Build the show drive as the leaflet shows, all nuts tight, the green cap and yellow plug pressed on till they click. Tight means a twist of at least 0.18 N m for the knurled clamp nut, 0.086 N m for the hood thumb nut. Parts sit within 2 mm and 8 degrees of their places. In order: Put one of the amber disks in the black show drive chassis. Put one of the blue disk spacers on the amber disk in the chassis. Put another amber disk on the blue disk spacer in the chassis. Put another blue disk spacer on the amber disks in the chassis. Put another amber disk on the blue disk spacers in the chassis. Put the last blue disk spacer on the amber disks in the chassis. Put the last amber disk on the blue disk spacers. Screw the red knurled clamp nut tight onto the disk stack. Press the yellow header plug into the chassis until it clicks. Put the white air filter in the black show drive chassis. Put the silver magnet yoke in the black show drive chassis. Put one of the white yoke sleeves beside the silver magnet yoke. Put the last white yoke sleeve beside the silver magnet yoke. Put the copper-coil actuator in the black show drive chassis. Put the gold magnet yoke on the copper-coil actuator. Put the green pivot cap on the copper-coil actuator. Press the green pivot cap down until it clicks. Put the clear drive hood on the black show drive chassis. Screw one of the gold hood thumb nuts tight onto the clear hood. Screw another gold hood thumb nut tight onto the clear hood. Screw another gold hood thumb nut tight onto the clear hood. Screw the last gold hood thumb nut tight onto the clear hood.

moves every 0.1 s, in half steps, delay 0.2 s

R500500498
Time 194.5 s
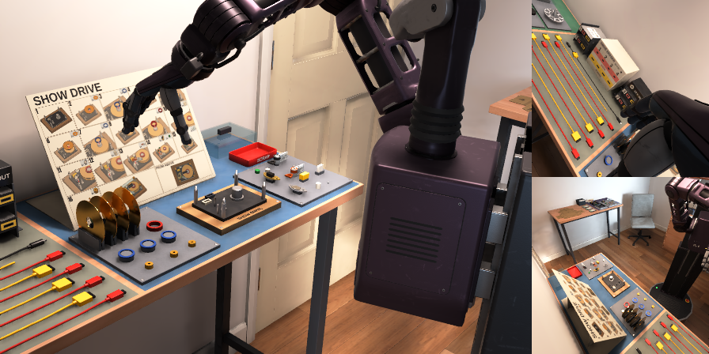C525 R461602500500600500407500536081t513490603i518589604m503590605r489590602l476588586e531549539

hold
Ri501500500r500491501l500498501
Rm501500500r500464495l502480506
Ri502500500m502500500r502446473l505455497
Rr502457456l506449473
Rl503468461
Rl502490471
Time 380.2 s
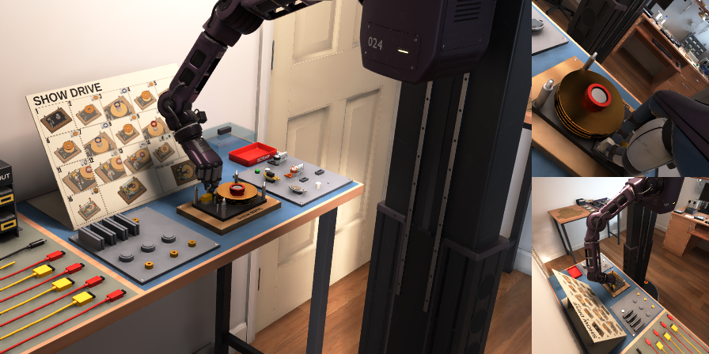C525 R475679615502600499575498434000t514533604i514547605m505538552r491536547l482535543e490580630

R500502498500502500500
R500506498500504500500
hold
hold
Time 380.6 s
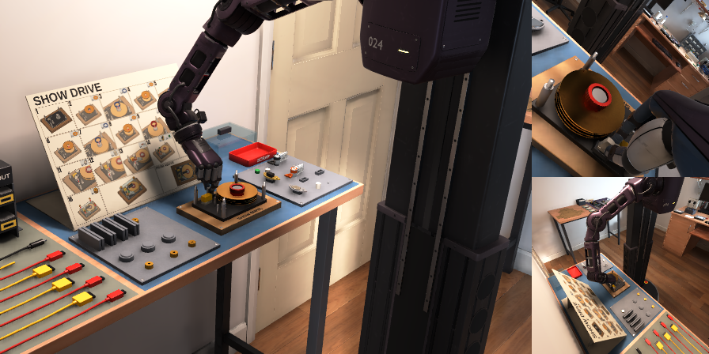C525 R475679615502600499575498434000t514533604i514547605m505538552r491536547l482535543e490580630

hold
Rt500505498i500495498
Rt500501500i500499500
Rt500498500i500502500
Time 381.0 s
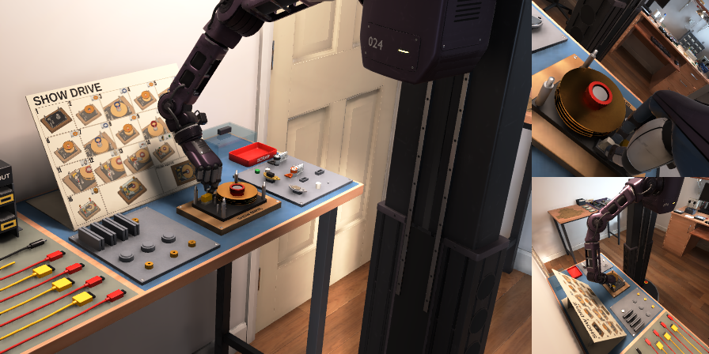C525 R475680615502600499574498433000t514533604i514547605m505538552r491536547l482535543e490581629

hold
hold
hold
hold
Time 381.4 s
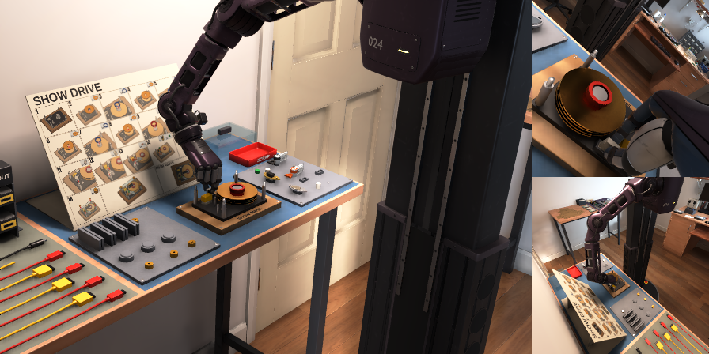C525 R475680615502600499574498433000t514531604i514549605m505538552r491536547l482535543e490581629

Rt500499500i500501500
hold
Rt500498500m500500501r500499501l500500501
Rt499497500i499502500m500500502r500500503l501498502
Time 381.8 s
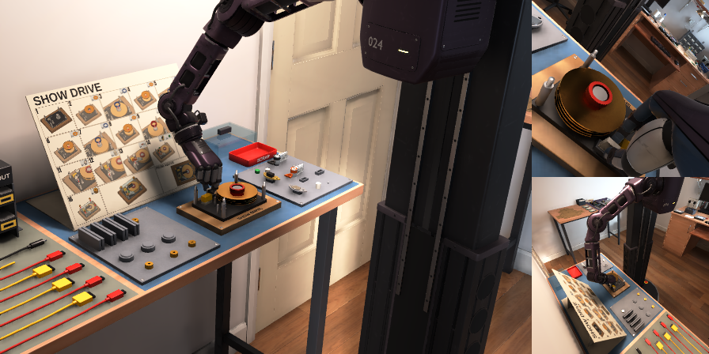C525 R475680615502600499574498433001t514530604i514549605m505538552r491536547l482535543e490581629

Rm500500505r500498505l500499504
Rm500499507r500499503
Rt500499501r500498503l500500502
Rm500501503r500499503l501499504
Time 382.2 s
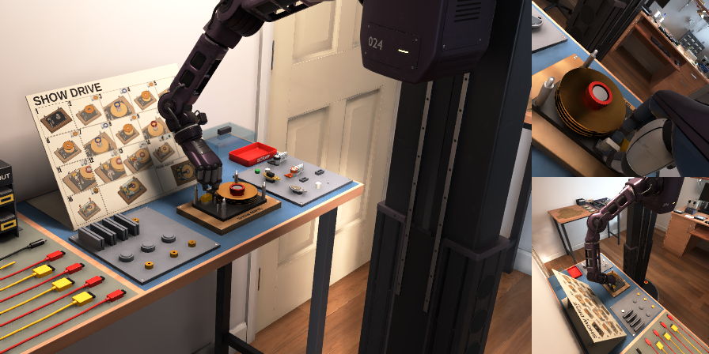C525 R475680615502600499574498433004t513528604i513551605m505538555r491535550l482533545e490581629

R502492498m500500502
R502478498m500500502l501499502
R502466498r500500502l500500501
R500460498
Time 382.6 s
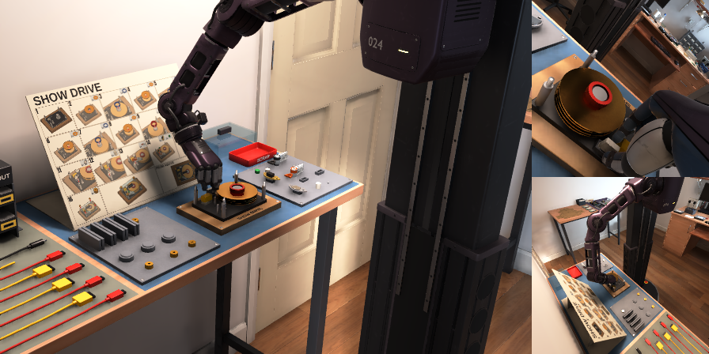C525 R475680615502600499574498433005t513527605i513552605m505537560r491533554l482532549e490581630

R500468498m500500501
R500482498
hold
hold
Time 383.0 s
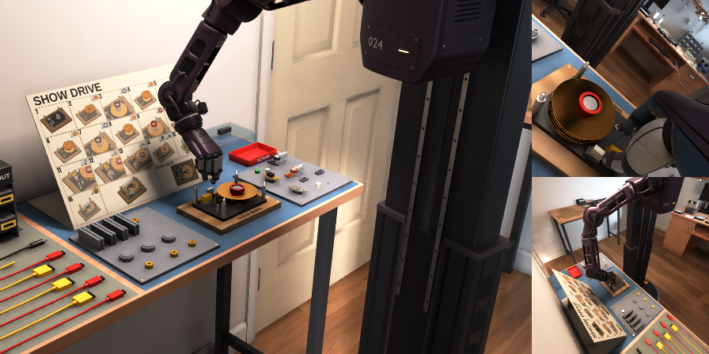C525 R475673615502600499574498433005t513527605i513552605m505537562r492533556l482532550e489573632

hold
Rt500499500i500502501
Rt500491501i499511502
Rt500478502i499524502
Rt500469500i500531499
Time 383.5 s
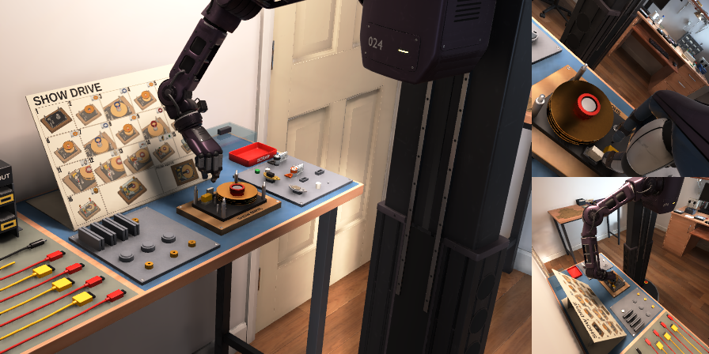C525 R475672615502600499574498433006t513526605i513553606m505537562r491533556l482532550e489573633

Rt500472497i500526497
hold
hold
hold
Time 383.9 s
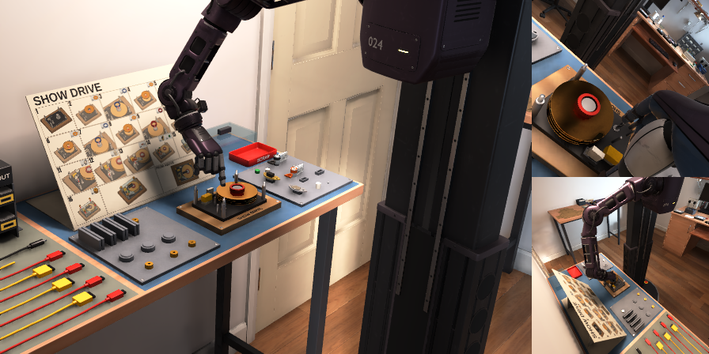C525 R475672615502600499574498433054t513495605i512586605m505537562r491533556l482532550e489573633

hold
Rt500499500
Rt500501500i500499500
R516496504502512500500t500509500i500491498
R538492514500532500500t500512496i500488492
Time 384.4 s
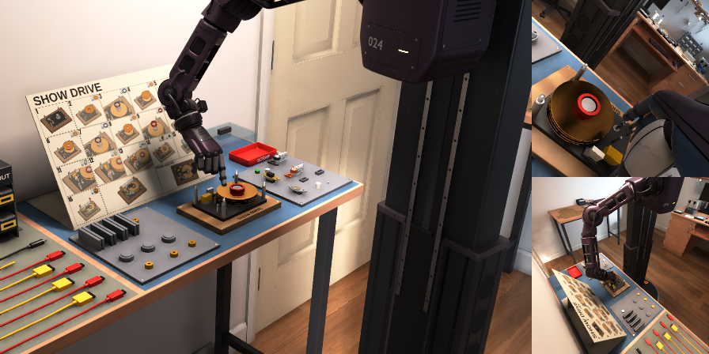C525 R475672615502600499574498433059t512489603i512586605m505537562r491533556l482532550e489573633

R564490524500552500500t500512494i500489489
R580494532500566502500i501491488
R590496536500576500500t500500494i501490493
R592498536500580500500t503495492i501489497
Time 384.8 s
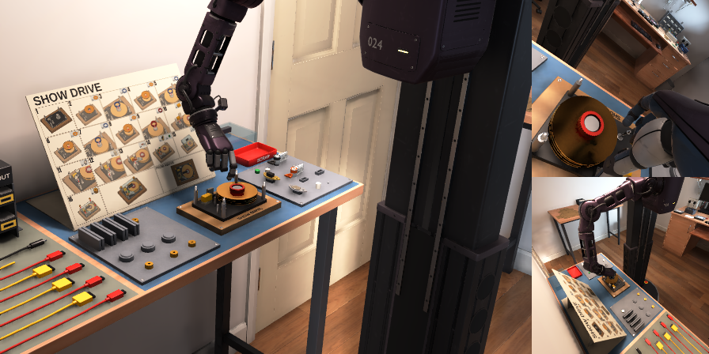C525 R484671619502600499555498416034t510508603i513572596m505537562r491533556l482532550e491567636

R592500538502580500500i500497499
R592500538502580502500t499503488i500496500
R590500538502580502500t501509493i500498500e538520520
R590500538502580502500t501510496e544528520
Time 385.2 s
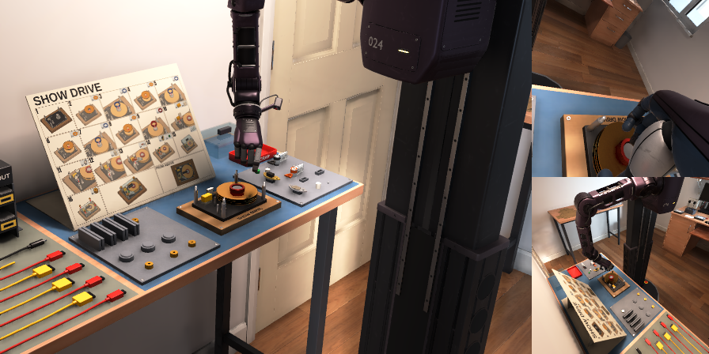C525 R502671627502600499504499400030t512507596i514563591m505537562r491533556l482532550e495562640

R584504538502576502500t500503500
R578508534502570502500t500500499i501496499m500500499r500500499l500501499
R554520522502550500500t500499499i500501500m500499500r500501500l501500500
R528534508502526500500t501502499i500501500m500499500
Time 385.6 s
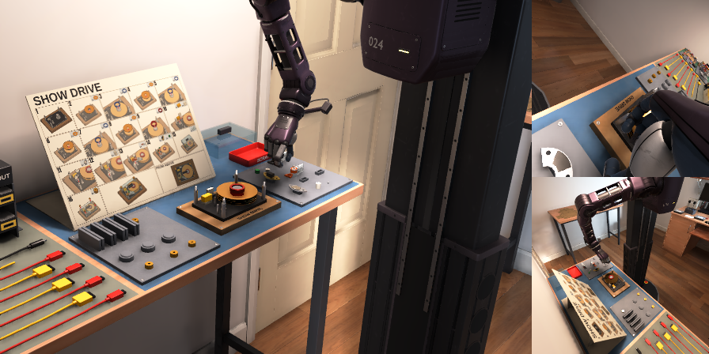C525 R522672635500600499447499415020t513515591i514560591m505537562r491533556l482533550e506569645

R506532500i500499500
R498518496t501503500i500501500m500501500
R498504496t500502500i500498500r500500499
Ri500501500r500499500
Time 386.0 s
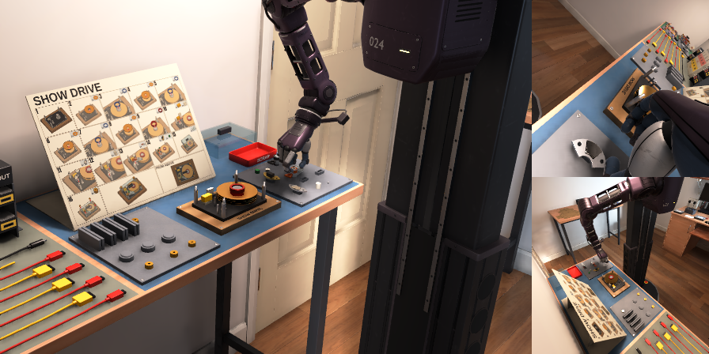C525 R526677637500600500438500422018t514517590i514559591m505536562r492534556l483533550e512574646

hold
R502504496
R506520492
R508536488
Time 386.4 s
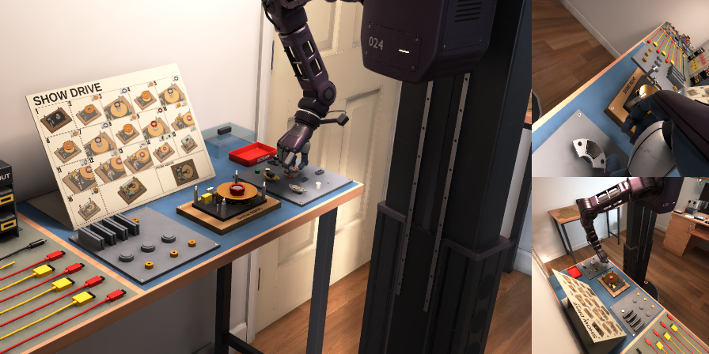C525 R526678637500600500438500422017t514519590i514560591m505537562r492533556l483532550e513574646

R508538490
R506532492
R502526496
R500522496
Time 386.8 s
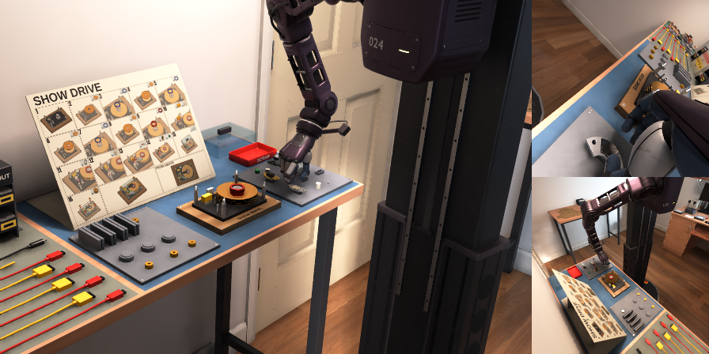C525 R527685636500600500438500422017t514519590i514560591m505537562r492533556l483532550e517580645

R500512496
R500504496
hold
hold
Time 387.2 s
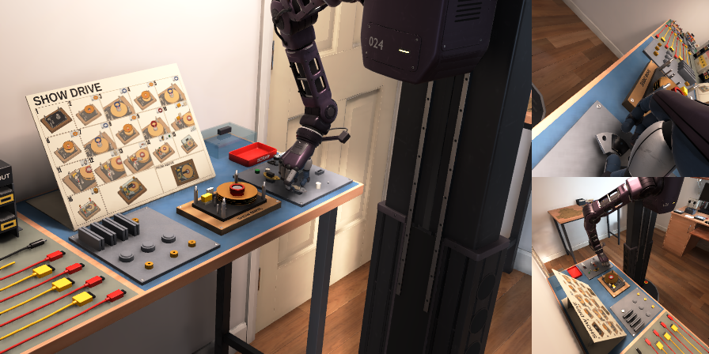C525 R527688635500600500438500422017t514519590i514560591m505537562r492533556l483532550e519582645

Rt500505500i500495500
hold
Ri500495500
Ri501495500
Ri501495500
Rt501502500i501495500
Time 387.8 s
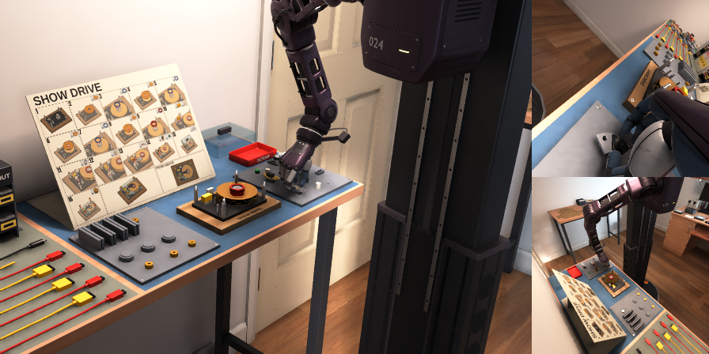C525 R527688635500600500438500422011t514523590i514556591m505537562r492533556l483532550e519583645

Rt500503500i500495500
Rt500504500i500495500
Rt500499500i500499500
Rt501502498i501498498m500500499r500501499l500500499
